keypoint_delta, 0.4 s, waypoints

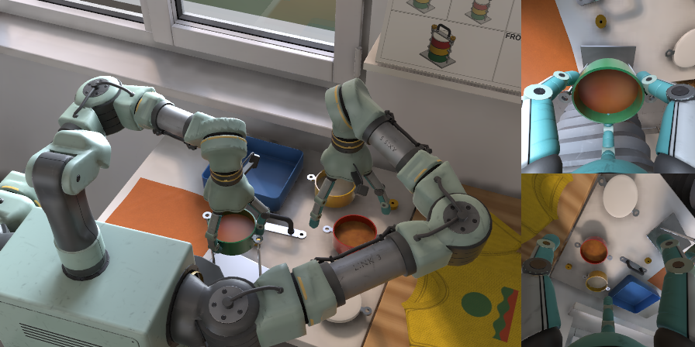R 123 997 931, 0 100 0, -95 0 31, 142, tips 0 -82 147, 71 41 147, -71 41 147. L -99 1047 907, 0 100 0, 100 0 -4, 89, tips 0 53 147, 46 -26 147, -45 -25 147. Base. Camera 1205, -3 70 71, 100 4 0

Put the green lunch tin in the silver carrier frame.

R500500500 L500508499486499501515499500t500484498i476512496m523512496 B500500500
